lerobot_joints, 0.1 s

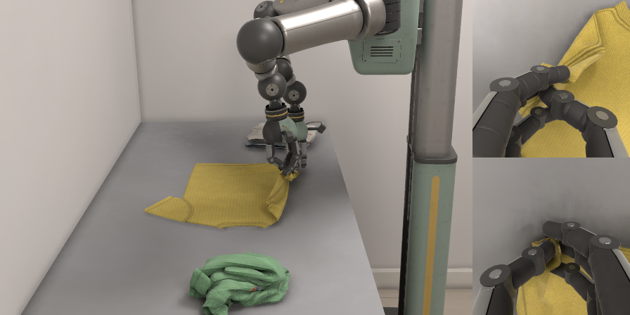R joints 78 27 -126 124 -58 -30 85, 281 -124 27, -3 2 -100, -10 99 2, 1, tips 0 -4 143, 23 1 144, 0 14 148, -23 2 144. L joints 86 46 -113 134 -72 -12 13, 297 189 127, -14 -2 -99, 94 30 -14, 0, tips 0 -3 140, 23 8 141, 0 -16 149, -23 8 140. Torso joints 837. Base. Camera 200 1886 763, 13 -93 -33, -99 -13 -3
{"right_j1.pos": 77.7, "right_j2.pos": 26.7, "right_j3.pos": -125.9, "right_j4.pos": 123.8, "right_j5.pos": -57.9, "right_j6.pos": -29.9, "right_j7.pos": 85.3, "right_grip.pos": 1, "right_thumb_x.pos": 0.0, "right_thumb_y.pos": -4.3, "right_thumb_z.pos": 143.3, "right_index_x.pos": 23.0, "right_index_y.pos": 0.7, "right_index_z.pos": 144.3, "right_middle_x.pos": 0.0, "right_middle_y.pos": 14.3, "right_middle_z.pos": 148.3, "right_ring_x.pos": -23.0, "right_ring_y.pos": 1.7, "right_ring_z.pos": 143.9, "left_j1.pos": 85.9, "left_j2.pos": 45.7, "left_j3.pos": -112.8, "left_j4.pos": 133.9, "left_j5.pos": -72.0, "left_j6.pos": -11.6, "left_j7.pos": 12.9, "left_grip.pos": 0, "left_thumb_x.pos": 0.0, "left_thumb_y.pos": -3.4, "left_thumb_z.pos": 139.8, "left_index_x.pos": 23.0, "left_index_y.pos": 7.9, "left_index_z.pos": 140.5, "left_middle_x.pos": 0.0, "left_middle_y.pos": -16.4, "left_middle_z.pos": 149.3, "left_ring_x.pos": -23.0, "left_ring_y.pos": 7.8, "left_ring_z.pos": 140.1, "t1.pos": 836.7, "forward.pos": 0.0, "left.pos": 0.0, "turn_left.pos": 0.0}

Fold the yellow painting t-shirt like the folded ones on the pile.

{"right_j1.pos": 77.4, "right_j2.pos": 26.8, "right_j3.pos": -126.2, "right_j4.pos": 124.1, "right_j5.pos": -57.7, "right_j6.pos": -31.2, "right_j7.pos": 85.4, "right_grip.pos": 0, "right_thumb_x.pos": 0.0, "right_thumb_y.pos": 4.2, "right_thumb_z.pos": 139.1, "right_index_x.pos": 23.0, "right_index_y.pos": 1.5, "right_index_z.pos": 144.3, "right_middle_x.pos": 0.0, "right_middle_y.pos": 2.0, "right_middle_z.pos": 143.7, "right_ring_x.pos": -23.0, "right_ring_y.pos": 1.4, "right_ring_z.pos": 144.4, "left_j1.pos": 86.0, "left_j2.pos": 45.8, "left_j3.pos": -113.0, "left_j4.pos": 134.5, "left_j5.pos": -72.1, "left_j6.pos": -11.7, "left_j7.pos": 13.9, "left_grip.pos": 0, "left_thumb_x.pos": 0.0, "left_thumb_y.pos": -16.5, "left_thumb_z.pos": 130.1, "left_index_x.pos": 23.0, "left_index_y.pos": 7.6, "left_index_z.pos": 140.5, "left_middle_x.pos": 0.0, "left_middle_y.pos": 9.0, "left_middle_z.pos": 139.0, "left_ring_x.pos": -23.0, "left_ring_y.pos": 7.1, "left_ring_z.pos": 139.9, "t1.pos": 835.2, "forward.pos": 0.2, "left.pos": 0.0, "turn_left.pos": 0.0}
